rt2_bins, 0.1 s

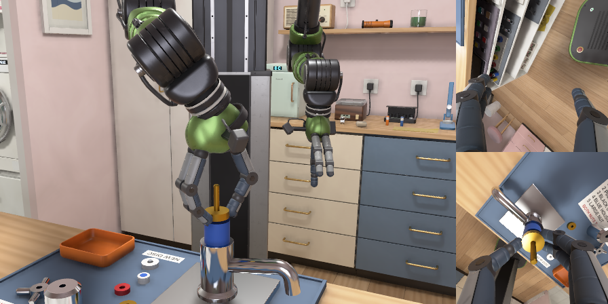R 664 6 151, 1 0 -100, 48 -88 1, 27, tips 0 -22 145, 12 22 147, -12 22 146. L 253 220 84, 44 0 -90, -90 0 -44, 126, tips 0 75 145, 12 -74 147, -12 -74 147. Base. Camera 1268 41 375, -97 -3 -22, -3 100 0

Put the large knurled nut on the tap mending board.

0 128 128 129 128 128 129 231 128 128 128 128 128 128 128 128 128 128 128 128 128 128 128 0 128 128 128 128 128 128 128 128 128 128 128 128
